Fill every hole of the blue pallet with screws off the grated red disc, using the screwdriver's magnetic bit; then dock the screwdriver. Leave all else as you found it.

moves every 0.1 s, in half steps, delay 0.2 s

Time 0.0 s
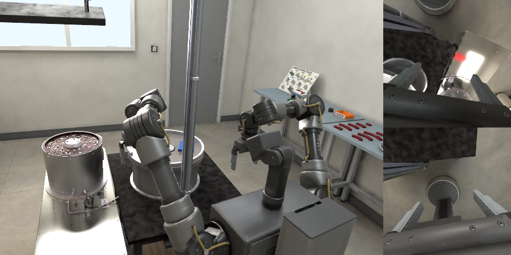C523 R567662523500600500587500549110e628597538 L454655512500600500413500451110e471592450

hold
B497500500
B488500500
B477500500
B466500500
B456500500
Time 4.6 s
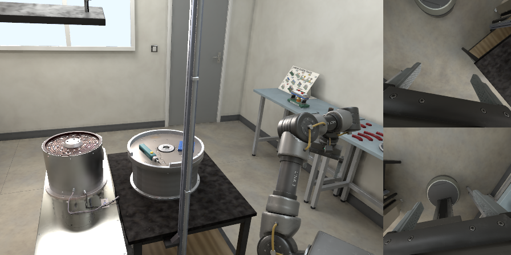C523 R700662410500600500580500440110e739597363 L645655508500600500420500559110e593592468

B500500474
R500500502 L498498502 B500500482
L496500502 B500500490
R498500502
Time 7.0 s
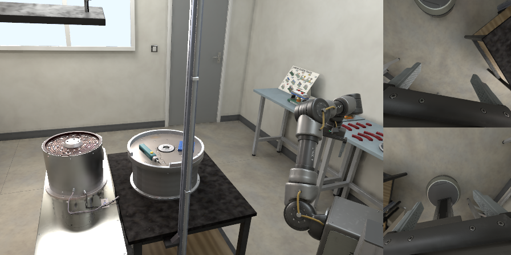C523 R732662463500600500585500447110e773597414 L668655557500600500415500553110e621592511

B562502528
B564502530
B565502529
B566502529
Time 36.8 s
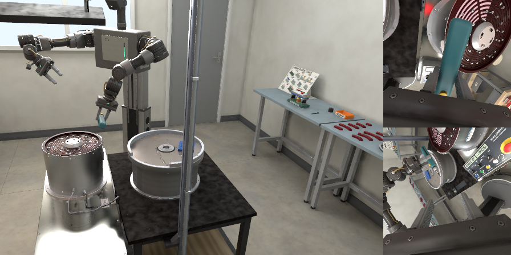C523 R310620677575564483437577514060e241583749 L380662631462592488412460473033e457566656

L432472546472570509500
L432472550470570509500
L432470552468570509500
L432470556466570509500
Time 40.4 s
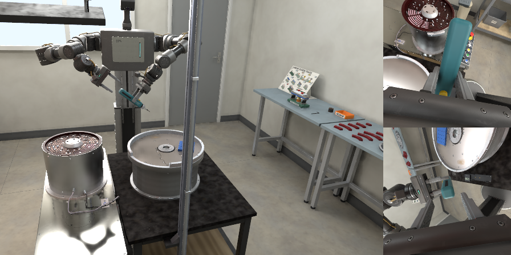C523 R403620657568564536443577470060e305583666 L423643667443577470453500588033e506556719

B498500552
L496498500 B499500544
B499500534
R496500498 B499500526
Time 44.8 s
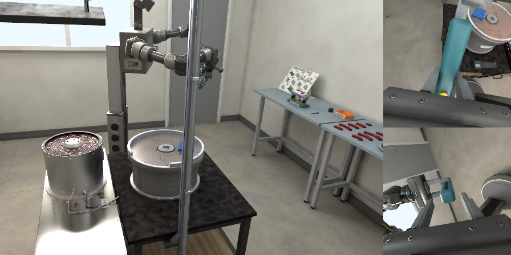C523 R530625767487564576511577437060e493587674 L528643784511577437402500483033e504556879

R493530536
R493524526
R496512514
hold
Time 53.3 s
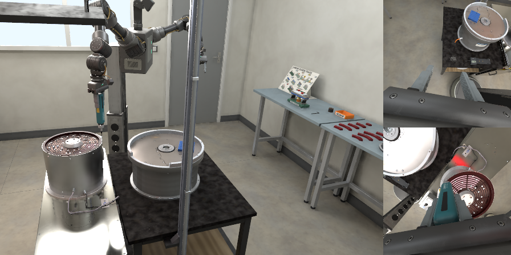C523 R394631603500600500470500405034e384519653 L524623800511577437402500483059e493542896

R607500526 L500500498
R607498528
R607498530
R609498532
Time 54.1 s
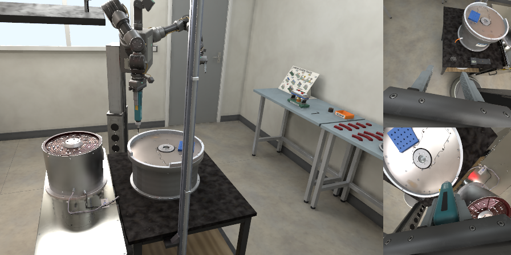C523 R441630616500600500470500405034e404518649 L525624800511577437402500483059e494542896

R600498549
R598500555
R596504557e572512500
R594516555e580516501
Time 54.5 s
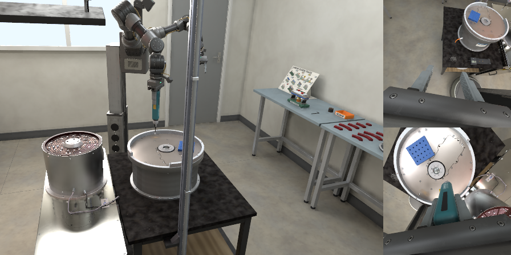C523 R463630625500600500470500405034e418520647 L525624800511577437402500483059e494542896

R592526553
R592534553
R584538549
R565540540
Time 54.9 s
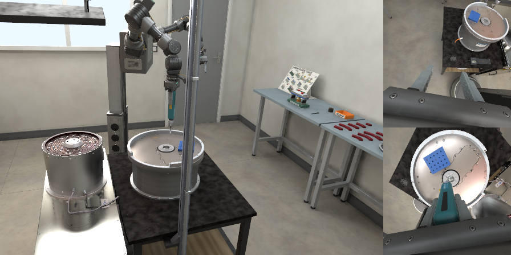C523 R483634637500600500470500405034e435524647 L525624800511577437402500483059e494542896

R543536525
R520520513
hold
R498496500
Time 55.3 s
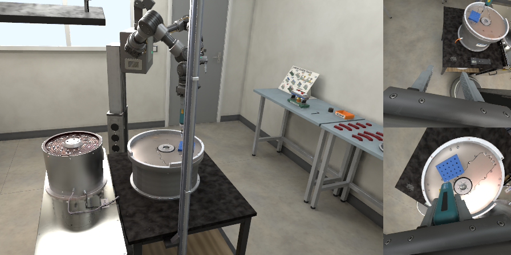C523 R498643646500600500470500405034e450531649 L525624800511577437402500483059e494542896

hold
hold
hold
hold
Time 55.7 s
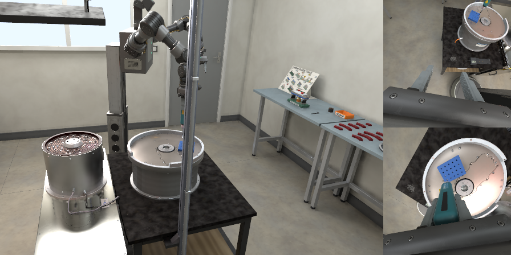C523 R498644646500600500470500405034e451531649 L524623800511577437402500483059e494542896

R500496502
hold
hold
hold
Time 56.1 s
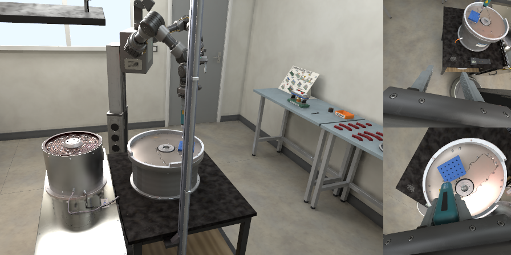C523 R499644646500600500470500405034e451531649 L525624800511577437402500483059e494542896

hold
R498514500
R498530502
R498534500
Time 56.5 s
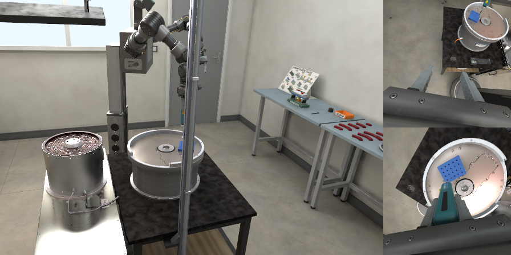C523 R499644646500600500470500405034e451531649 L525624800511577437402500483059e494542896

R498528500
R498522502
R500516502e514508504
R500512502
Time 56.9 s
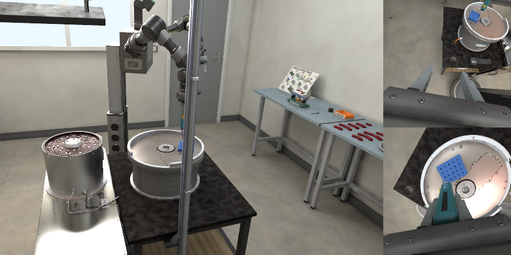C523 R498651646500600500470500405034e454536647 L525624800511577437402500483059e494542896

R498510500
R500504496
R502500490
R500498488
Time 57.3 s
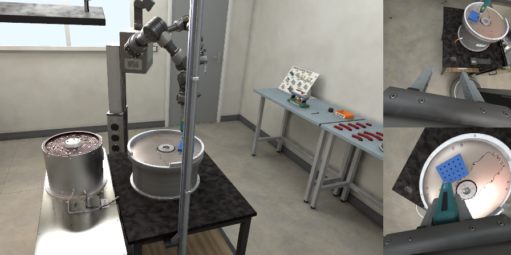C523 R498654646500600500470500405034e455538648 L525624800511577437402500483059e494542896

R500498488
R500490490
R498480490
R490464490
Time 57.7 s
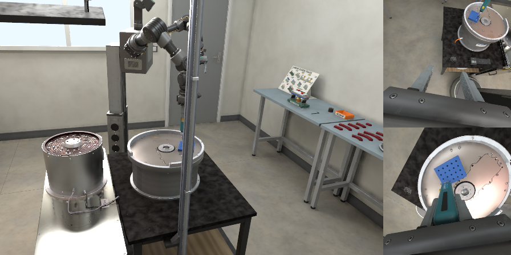C523 R499654644500600500470500405034e455538647 L525624800511577437402500483059e494542896

R478450489
R453440480
R431434470
R417440463e414456497
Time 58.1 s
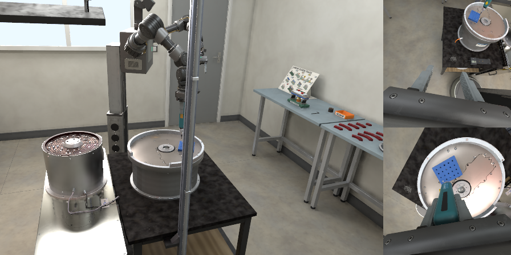C523 R496646641501600500470500405034e450534647 L525624800511577437402500483059e494542896

R409450459
R406460455498500502500
R406468455
R404480455
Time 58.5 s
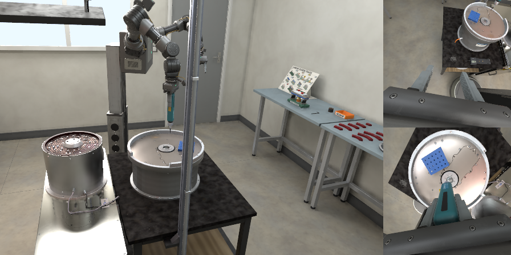C523 R477634632501600500470501405034e431525645 L525624800511577437401500483059e494542896

R398488455e434480510
R396494457e440482514
R397496461e442486514
R395496468e442486514
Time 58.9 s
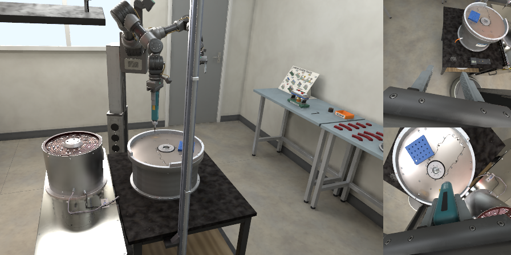C523 R456631622500600500470500405034e415521646 L525624800511577437402500483059e494542896

R393496474e445486516
R391496478e445488518
R391498484e449490520
R389496484
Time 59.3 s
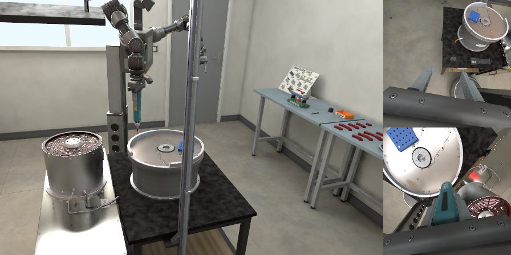C523 R433631615500600500470500405034e401518649 L525624800511577437402500483059e494542896

R391496484
R393496484
R391498484
R391498484
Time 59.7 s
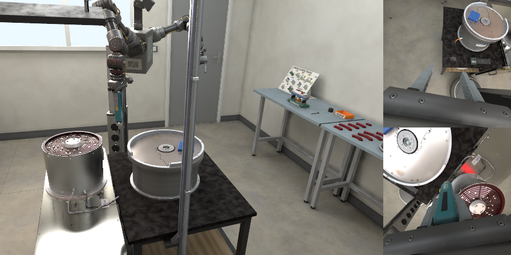C523 R410631611500600500470500405034e390516653 L525624800511577437402500483059e494542896

R395498486
R418506489
R440514492
R470512495
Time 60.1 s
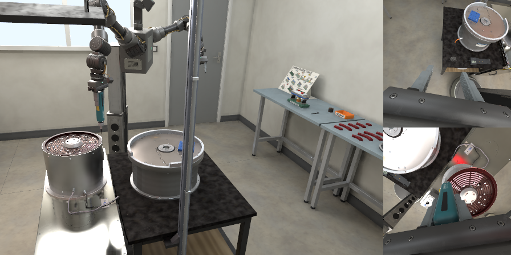C523 R387631607500600500470500405034e380517656 L525624800511577437402500483059e494542896

hold
hold
hold
R500512502
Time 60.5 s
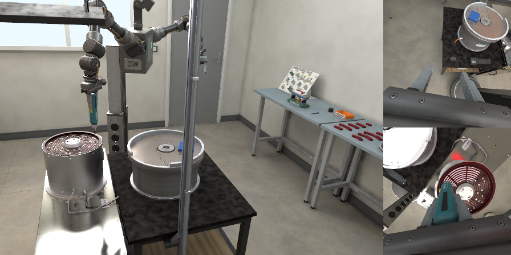C523 R381634606500600500470500405034e377520656 L525624800511577437402500483059e494542896

R500526502
R500530500
R502526500
R502518500
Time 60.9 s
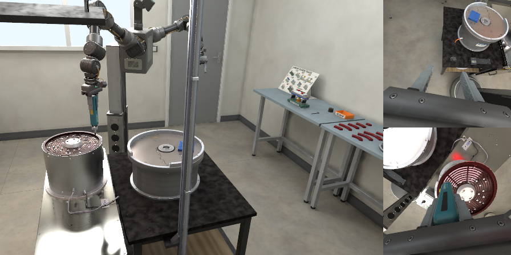C523 R382637607500600500470500405034e377522654 L525624800511577437402500483059e494542896

R500508502
R498498502
R500488502
R500466502
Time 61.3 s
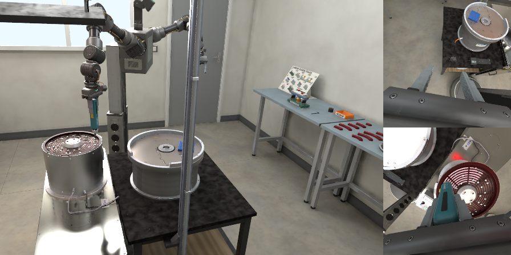C523 R382641606500600500470500405034e376525653 L525624800511577437402500483059e494542896

R506450502
R538450507e525462517
R574456513
R597474517
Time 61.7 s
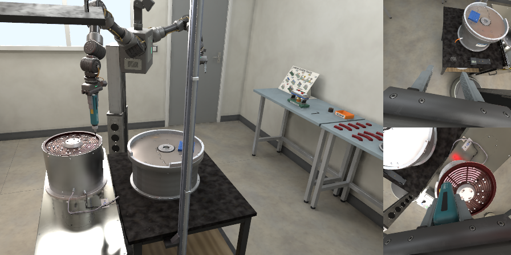C523 R383634606500600500470500405034e377521655 L524624799511577437402500483059e494542896

R607490518
R607500518
R607500516
R609498516
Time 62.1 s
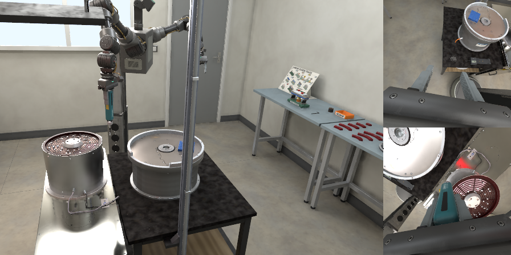C523 R404629610499600499470499405034e385515656 L525624800511577437402500483059e494542896

R607498518
R607498520e553506482
R607498522e557508482
R605498524e555508484
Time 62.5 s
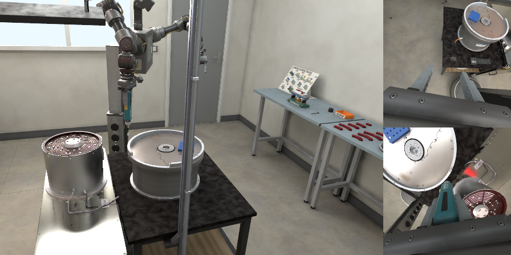C523 R427630614500600500470499405034e396516652 L525624800511577437402500483059e494542896

R603498529e556510486
R603498533e558512488
R603496537e562512490
R599498539e564512492
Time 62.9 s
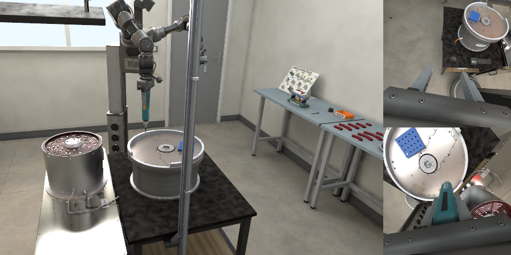C523 R450630620499600500470499405034e408518648 L525624800511577437402500483059e494542896

R602500543e568514494
R602506543e574516497
R597512541e578518501
R597520541e584522505
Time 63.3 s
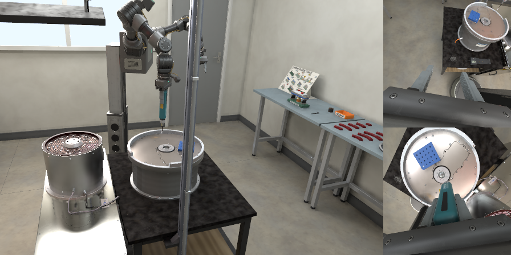C523 R472630628499600499470499405034e423521647 L525624800511577437402500483059e494542896

R597526541e586524511
R595532541e589528515
R589534539e587530519
R569536530e571528518
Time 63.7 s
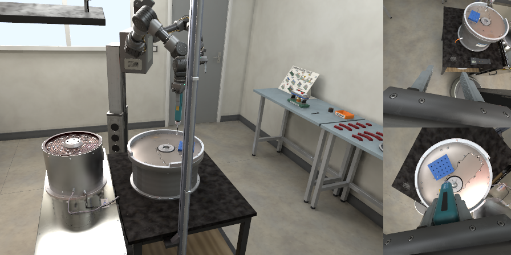C523 R493636637499600500470499405034e442526648 L525624800511577437402500483059e494542896

R547534520
R522520509
hold
hold
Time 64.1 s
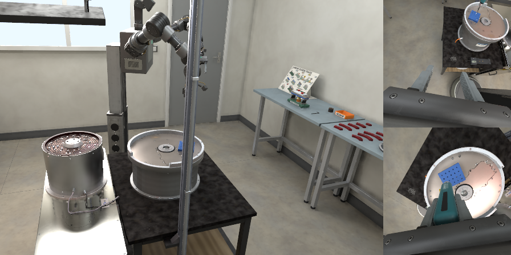C523 R507644643499600500470500405034e458532652 L525624800511577437402500483059e494542896

hold
hold
hold
R490496512
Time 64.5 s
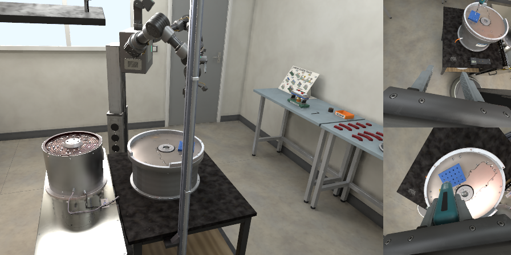C523 R507644643500600500470500405034e458533652 L524623800511577437402500483059e494542896

R481496523
R481496517
R490496506
R498498502502498500500
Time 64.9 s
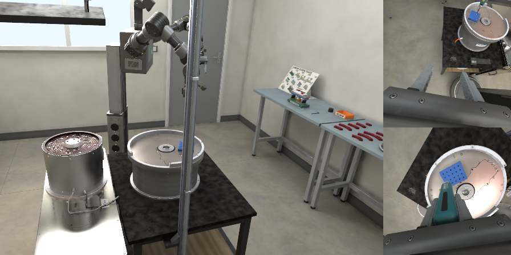C523 R505644646500600500470500405034e457532652 L525624800511577437402500483059e494542896

hold
hold
hold
hold
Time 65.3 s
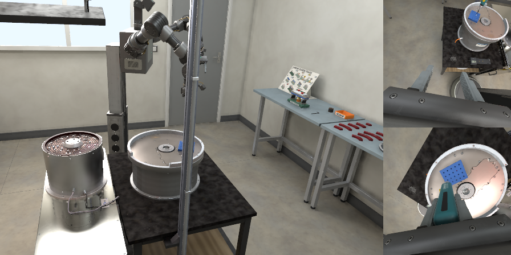C523 R504644646500600500471500404034e456532651 L525624800511577437402500483059e494542896

hold
R498514502
R498532502
R498534500
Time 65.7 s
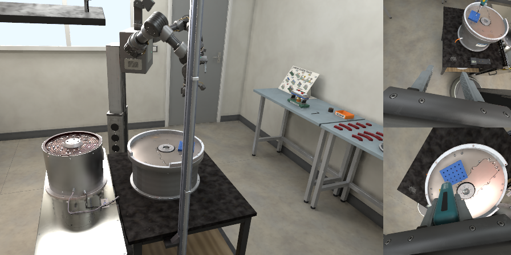C523 R504644646500600500471500404034e456532651 L525624800511577437402500483059e494542896

R500526500500502500500
R500520502
R498516502
R498512502
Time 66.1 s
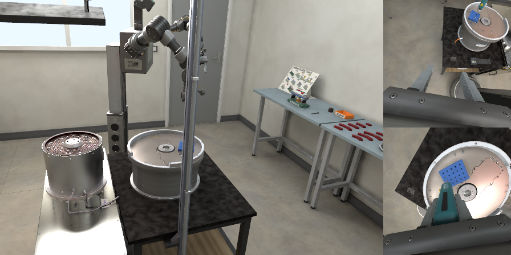C523 R504651646500600500470500405034e458536650 L525624799511577437402500483059e494542896

R500510500
R502506496
R502502490
R500498488
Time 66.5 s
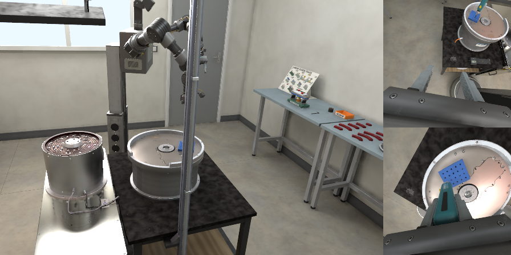C523 R504654646500600500470500405034e460539650 L525624800511577437402500483059e494542896

R500498486
R500490488
R498480492
R490466494
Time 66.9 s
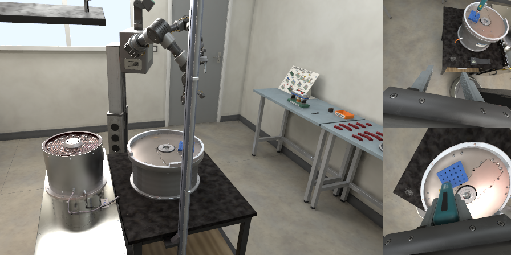C523 R504654643500600500470500405034e460539649 L525624800511577437402500483059e494542896

R478454491e472466501
R455442484
R433436476
R417444471
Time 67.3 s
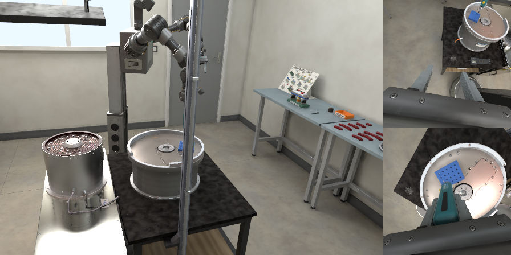C523 R501647641500600500470500405034e455535649 L525624800511577437402500483059e494542896

R411454467
R407462465e414468495
R407466463e420468503
R405474463e422474505
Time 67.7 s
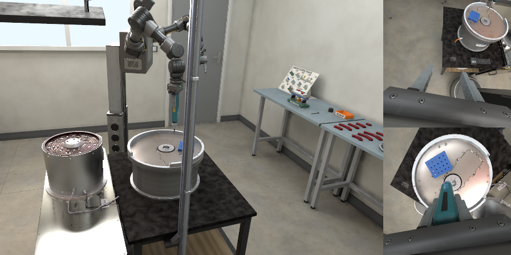C523 R483636634501600500470501405034e437527645 L525624800511577437401500483059e494542896

R403482465e426478507
R403488463e432482510
R401492461e436484512
R401496463e442486512
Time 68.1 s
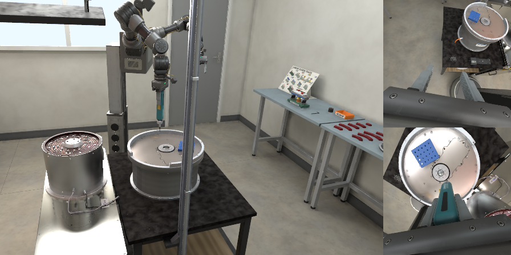C523 R463631626500600500470501405034e419521646 L525624800511577437402500483059e494542896

R403498463e446488512
R403498463e450492512
R401496463e454492514
R403496463
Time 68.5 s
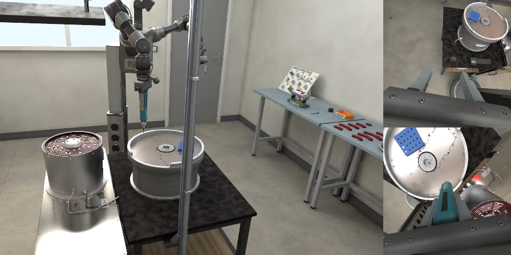C523 R442631618500600501470501405034e406519648 L525624800511577437401500483059e493542896

R401498463
R403496463
R401496463
R403498463
